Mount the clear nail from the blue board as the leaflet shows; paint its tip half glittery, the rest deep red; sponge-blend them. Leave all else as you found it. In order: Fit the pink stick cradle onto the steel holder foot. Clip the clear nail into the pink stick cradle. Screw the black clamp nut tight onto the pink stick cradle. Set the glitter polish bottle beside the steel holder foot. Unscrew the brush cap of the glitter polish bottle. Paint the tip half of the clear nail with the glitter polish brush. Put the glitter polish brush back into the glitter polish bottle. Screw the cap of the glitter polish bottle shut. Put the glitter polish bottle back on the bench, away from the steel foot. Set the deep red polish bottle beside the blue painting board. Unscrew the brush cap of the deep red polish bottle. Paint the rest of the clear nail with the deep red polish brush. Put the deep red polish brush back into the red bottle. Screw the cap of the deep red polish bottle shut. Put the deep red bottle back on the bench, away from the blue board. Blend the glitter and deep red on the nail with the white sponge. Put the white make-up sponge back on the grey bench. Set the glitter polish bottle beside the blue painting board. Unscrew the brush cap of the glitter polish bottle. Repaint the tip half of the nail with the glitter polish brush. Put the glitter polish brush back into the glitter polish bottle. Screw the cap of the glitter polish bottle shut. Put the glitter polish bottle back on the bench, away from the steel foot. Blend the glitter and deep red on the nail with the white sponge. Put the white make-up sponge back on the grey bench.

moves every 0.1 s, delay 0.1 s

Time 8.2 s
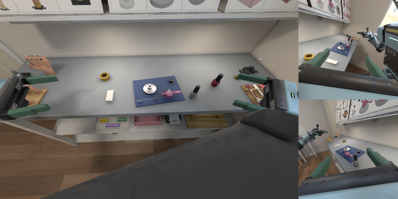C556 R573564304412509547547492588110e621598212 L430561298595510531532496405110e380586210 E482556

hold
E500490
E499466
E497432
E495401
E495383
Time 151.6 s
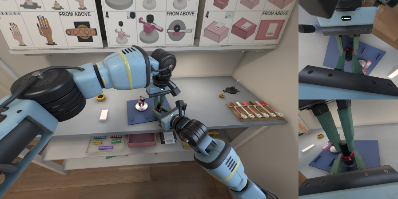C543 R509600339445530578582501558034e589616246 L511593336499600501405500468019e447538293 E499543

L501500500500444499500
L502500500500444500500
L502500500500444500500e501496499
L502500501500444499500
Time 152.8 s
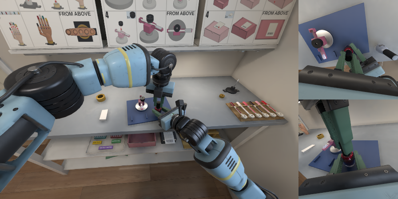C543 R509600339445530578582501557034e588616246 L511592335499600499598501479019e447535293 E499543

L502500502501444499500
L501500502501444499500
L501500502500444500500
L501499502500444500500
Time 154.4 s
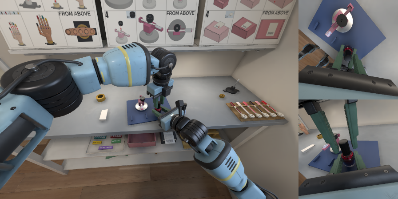C543 R509600339445529578582500558034e588616246 L511592335500600500583500555031e447534293 E499543

L500501500500557500500
L500501500500557500500
L500501501500557500500
L500500501500556500500
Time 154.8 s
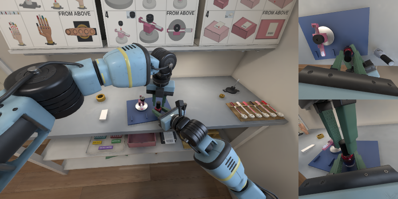C543 R509600339445529578582500558034e588616246 L511592335499600500596500474031e447535293 E499543

L500500500499556500500
L500500500499557500500
L500500500500557500500
L500500501500557499500
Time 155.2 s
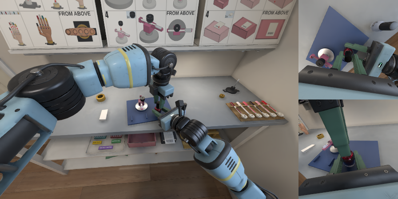C543 R509600339445529578582500558034e588616246 L511592335499600499554500416031e447536293 E499543

L500500501500557499500
L500501501500557500500
L500501500500557500500
L500501500500556500500
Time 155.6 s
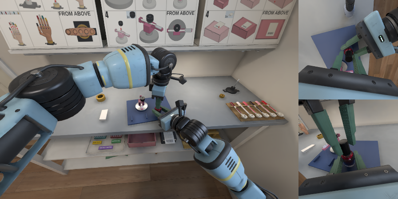C543 R509600339445529578582500558034e588616246 L512592335500600500473500404031e447537293 E499543

L500500500500556500500e500497500
L500500501500557500500
L500500501500557500500
L499501500500557500500
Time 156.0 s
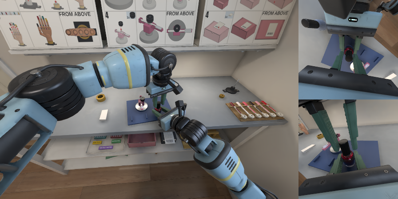C543 R509600339445529578582500558034e588616246 L512592336500600501406500466031e447537293 E499543

L500500500500557500500
L500500500500553500500
L500500500500533500500
L500500501500512500500
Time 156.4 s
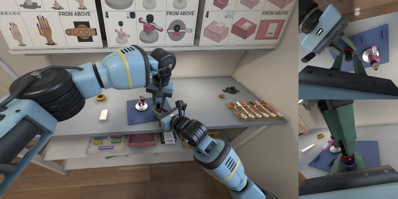C543 R509600339445529578582500558034e588616246 L512592335500600501409500542031e446538294 E499543

hold
hold
L500500500500500500477
hold
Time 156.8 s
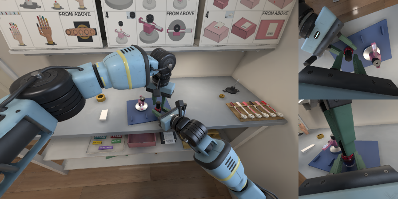C543 R509600339445529578582500558034e588616246 L512592335500600501411500546031e446538293 E499543

hold
hold
L500500500500496500500
L500500500500478500500
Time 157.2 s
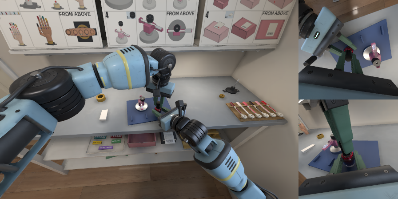C543 R509600339445530578582500558034e588616246 L511592335500600501411500546019e446538293 E499543

L500500500500458500500
L501500500500448500500
L501500500500447500500
L501500500500447500500
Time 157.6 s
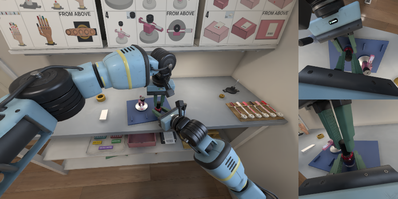C543 R509600339445529578582500558034e589616246 L511592335500600501400500496019e446538293 E499543

L501500500500446500500
L501500500500446499500
L501500500500446499500
L502500500500446500500
